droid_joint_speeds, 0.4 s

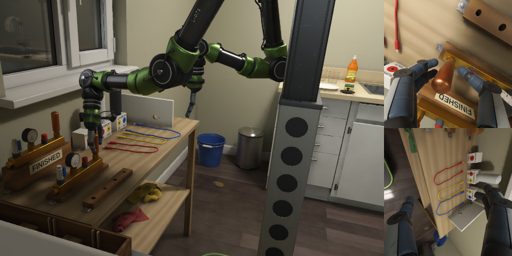R joints -31 -24 132 2 -111 31, 352 -108 1048, 61 0 -80, 80 0 61, 126, tips 0 -75 146, 12 74 147, -12 74 147. L joints -13 23 60 -24 -100 -55, 571 130 908, 7 -17 -98, -37 91 -19, 37, tips 0 27 145, 12 -27 146, -12 -27 147. Torso joints 813. Base. Camera -87 1045 1377, 28 -90 -34, -95 -32 5

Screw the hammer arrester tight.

[0.00, 0.00, 0.00, 0.00, 0.00, 0.00, 0.00, 0.000, 0.000, 0.000, 0.000, 0.000, 0.000, 0.000, 0.000, 0.000, 0.09, 0.07, -0.11, 0.94, -0.30, 2.00, 0.71, 0.000, 0.000, 0.000, 0.000, 0.000, 0.000, 0.000, 0.000, 0.000, 0.000, 0.000, 0.000, 0.000]
